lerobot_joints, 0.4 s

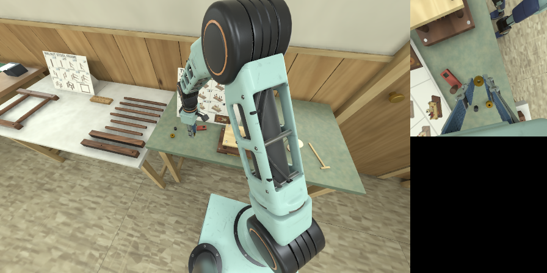R joints -43 37 0 102 0 41 -45, 398 340 90, 0 1 -100, -100 4 0, 27. Torso joints 387. Base. Camera -11 155 692, 55 16 -82, 27 -96 0
{"j1.pos": -42.7, "j2.pos": 36.7, "j3.pos": -0.1, "j4.pos": 101.8, "j5.pos": 0.4, "j6.pos": 41.2, "j7.pos": -45.4, "grip.pos": 20, "t1.pos": 386.9, "forward.pos": 0.0, "left.pos": 0.0, "turn_left.pos": 0.0}

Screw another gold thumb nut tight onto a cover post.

{"j1.pos": -26.8, "j2.pos": 28.9, "j3.pos": 11.5, "j4.pos": 110.4, "j5.pos": -8.2, "j6.pos": 42.2, "j7.pos": -94.0, "grip.pos": 0, "t1.pos": 386.6, "forward.pos": 0.1, "left.pos": -0.2, "turn_left.pos": 0.0}
